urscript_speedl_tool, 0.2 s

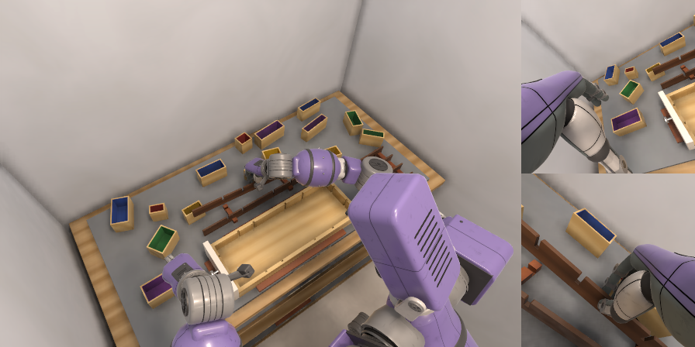R -19 1015 685, 0 100 0, -64 0 77, 1, tips 17 42 123, 21 59 123, 4 56 122, -10 40 67. L -143 746 244, 0 100 0, 68 0 -73, 96, tips 15 12 123, 23 -106 124, 6 -106 125, -10 -41 66. Base. Camera 1104, 0 81 58, 100 0 0

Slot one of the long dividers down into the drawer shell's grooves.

speedl(in_tool([-0.002, 0.000, -0.165, 0.00, 0.00, 0.00]), a=5) # right
rq_move(255) # right
set_thumb([0.000, 0.000, 0.000]) # right
set_index([0.000, 0.000, 0.000]) # right
set_middle([0.000, 0.000, 0.000]) # right
set_ring([0.000, 0.000, 0.000]) # right
speedl(in_tool([0.000, 0.000, 0.000, 0.00, 0.00, 0.00]), a=5) # left
rq_move(0) # left
set_thumb([0.000, 0.000, 0.000]) # left
set_index([0.000, 0.000, 0.000]) # left
set_middle([0.000, 0.000, 0.000]) # left
set_ring([0.000, 0.000, 0.000]) # left
set_base([0.000, 0.000, 0.00])
